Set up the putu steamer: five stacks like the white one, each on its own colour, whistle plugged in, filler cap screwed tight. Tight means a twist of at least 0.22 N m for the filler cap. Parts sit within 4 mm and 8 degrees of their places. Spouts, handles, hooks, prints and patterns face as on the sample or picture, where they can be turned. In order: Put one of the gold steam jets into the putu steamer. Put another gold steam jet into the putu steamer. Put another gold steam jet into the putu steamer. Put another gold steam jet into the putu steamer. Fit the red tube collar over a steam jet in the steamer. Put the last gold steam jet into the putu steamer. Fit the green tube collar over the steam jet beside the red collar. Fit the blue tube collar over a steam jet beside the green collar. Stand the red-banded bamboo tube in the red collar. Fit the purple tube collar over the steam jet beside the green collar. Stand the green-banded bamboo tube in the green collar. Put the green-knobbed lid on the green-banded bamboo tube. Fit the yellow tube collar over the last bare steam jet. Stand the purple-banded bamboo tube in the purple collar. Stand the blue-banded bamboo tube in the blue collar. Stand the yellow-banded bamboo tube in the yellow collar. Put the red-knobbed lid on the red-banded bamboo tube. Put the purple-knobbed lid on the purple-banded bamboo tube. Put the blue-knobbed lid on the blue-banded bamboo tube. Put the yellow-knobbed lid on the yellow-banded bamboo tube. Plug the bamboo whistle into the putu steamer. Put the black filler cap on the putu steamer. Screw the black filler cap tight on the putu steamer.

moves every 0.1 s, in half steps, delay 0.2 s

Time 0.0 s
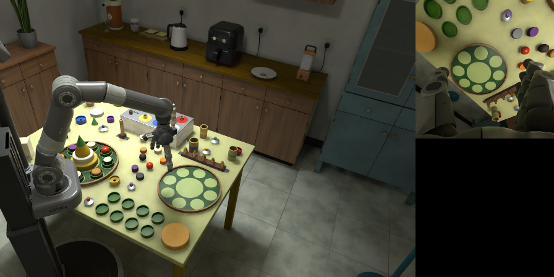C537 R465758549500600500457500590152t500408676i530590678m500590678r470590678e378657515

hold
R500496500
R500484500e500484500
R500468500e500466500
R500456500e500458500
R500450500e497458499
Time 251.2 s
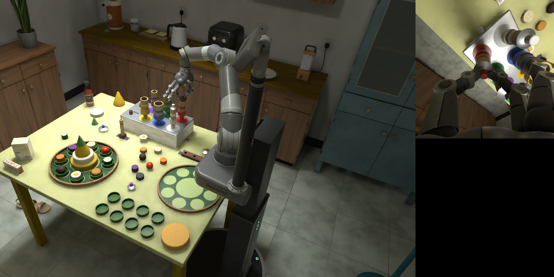C537 R479752687494600498408494462013t500479675i530594676m500515678r470595676e536654610

R500502500t500501500m500499500
R500500500t500498500m500501500
R500500500t500497500m500502500
R499492498t500496500m500503500
R498478495t500493500i500509496m500509500r500508496
R494464485t500495500i500519490r500517491
R488456473499498498500t500497500r500520488
R479458452i500516489m500502500r500516489
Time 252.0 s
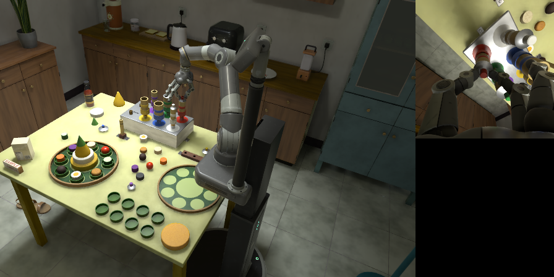C537 R479750687494600498408494462022t500475676i530596675m500520678r470596676e536653609

R470466432497498499500i500513490r500513490
R465478417497498499500i500511492r500510492
R461490408497498499500
R460502404497496499500i500503498
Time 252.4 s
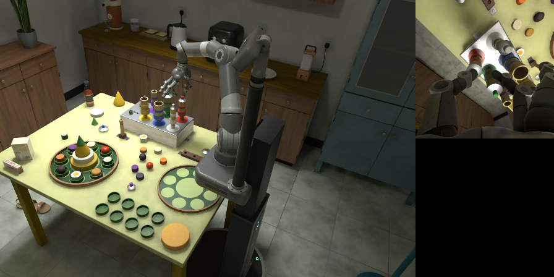C537 R474741677495600497408494461030t500472676i530617663m500525678r470618663e535646602

R459510407
R459516407496498500500r500501499e493480470
R461522408496498500500e494486476
R462528410497496499500
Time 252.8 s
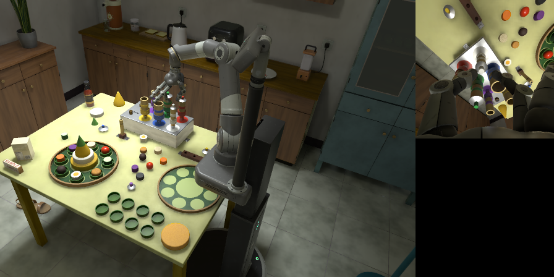C537 R465741656495600496409494459030t500472676i530624657m500526678r470624658e533639591

R459530409497496499500i500501499
R459532409
R463536411497498499500
R463538411497496499500
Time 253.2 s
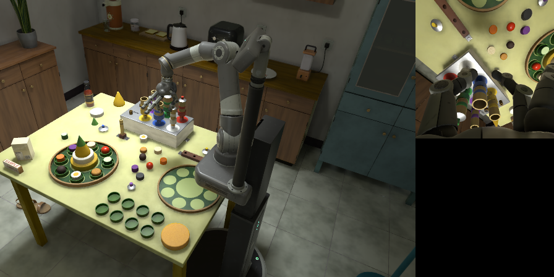C537 R457747635496600494410494457030t500472676i530624658m500525678r470625657e530636585

R461540412497496499500
R462542414
R463544416498498501500
R464546415496496502500
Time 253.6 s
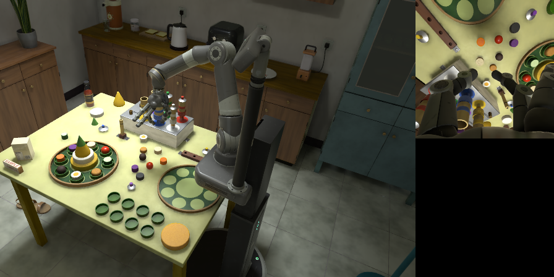C537 R448756616498600493411495455030t500472676i530623658m500525678r470625657e525635582

R464546415
R463548416497498499500e460516509
R464550415497498499500
R464552420498496501500
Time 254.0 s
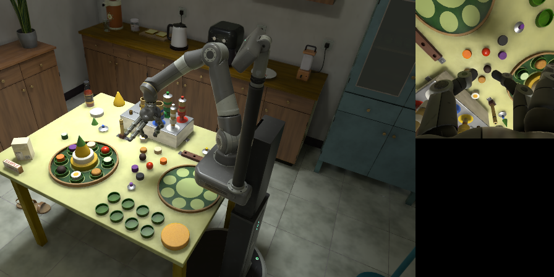C537 R440766597498600491411494454030t500472676i530623658m500526678r470625657e517637582

R464552420
R466554419498498501500
R467556421497498499500
R466558423
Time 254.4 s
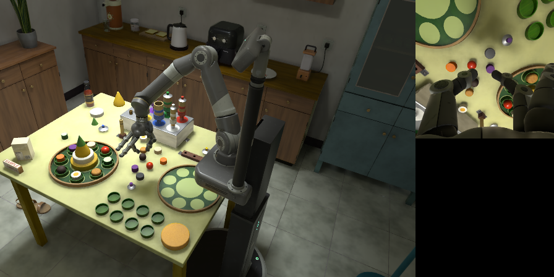C537 R432778578499600490412494452030t500472676i530623658m500526678r470625657e506642583

R467562425498498501500
R472562432498496501500
R478560446
R484550463
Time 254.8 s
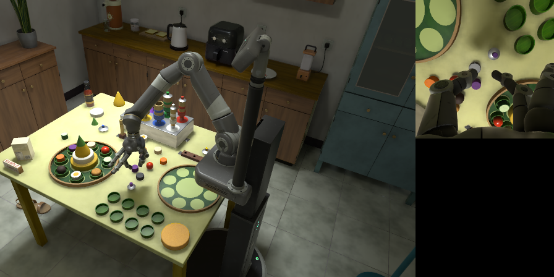C537 R424791560500599489413495451030t500472676i530623658m500525678r470625657e491650581

R492538482
R498524495
hold
hold
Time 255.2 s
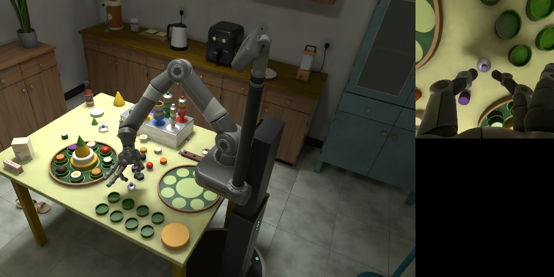C537 R421803552501599488414495450030t500472676i530623658m500526678r470625657e480658578

hold
hold
R500510500
R500520500m500499500
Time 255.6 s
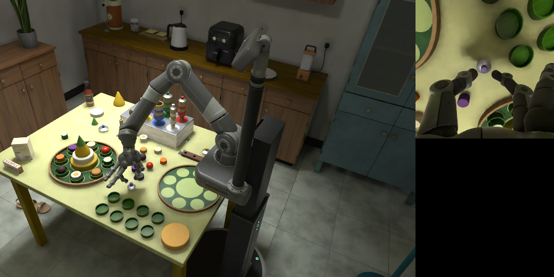C537 R421804552500599488414494450030t500472676i530623658m500525678r470625657e480658578

R499528498t500503499i500500499m500495498r500498502
R500532500t500503500i500501498m500496500r500499500
R501528502t500504500m500495500r500500499
R500520500t500504501r500501499
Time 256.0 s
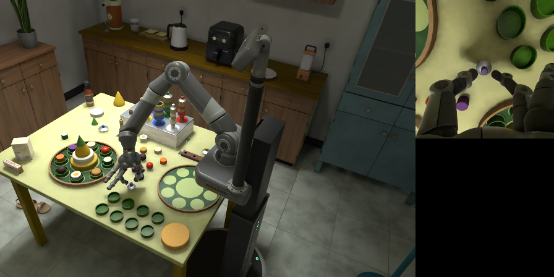C537 R420808551500599488414494450028t500473676i530623659m500524678r470625657e478661578

R500510500t500504500m500495500
Rt500504500m500495500
Rt500505500m500495500
Rt500505500m500495500
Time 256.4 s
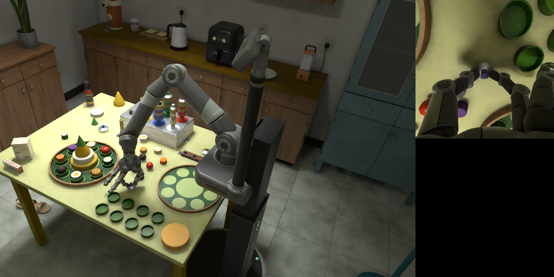C537 R420812552500599488414494450019t500477676i530619662m500519678r470625656e475664578

Rt500501500m500497499
Rt500503498i500503497m500493497r500496504
R500498500t500506497i500498501m500488495r500493506
R500488500t500507497i500495504r500493506
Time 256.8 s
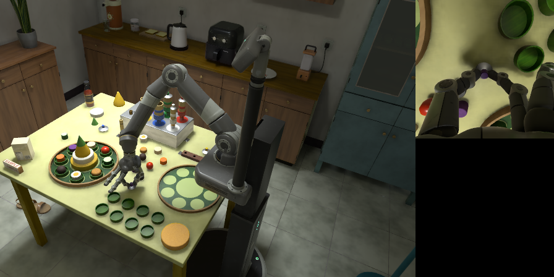C537 R421812552500599488414494450014t500479676i530619662m500517679r470625657e475663578

R500472500t500508497i500495504r500492506
R500452500i500496503m500489496r500492506
R500434500i500497502r500492506
R500416500r500492505e545456504
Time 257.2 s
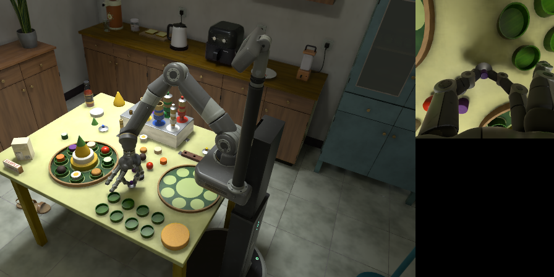C537 R421808552500599488414494450012t500480675i530611668m500515678r470616664e477662578

R500406500i500498501r500492505e553454501
R501402502i500498501r500493504e553452492
R500400500i500497502r500493504
R499400498i500496502r500494503
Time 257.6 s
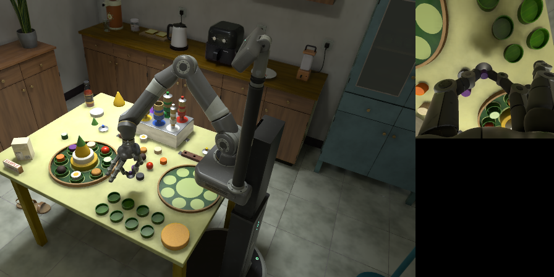C537 R420789552500599489414494450012t500480675i530608670m500515678r470606671e487652578

R499400498
R500400500r500496502
R498400501i500496502r500496502
R498402501
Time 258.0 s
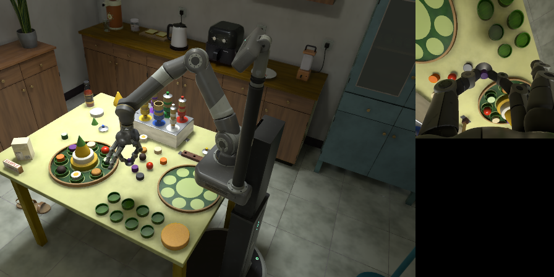C537 R421767551500599489414494450012t500480675i530603673m500515678r470599674e499641573

R500404500i500496502
R500410500
R500420500i500497501r500499500
R498440501
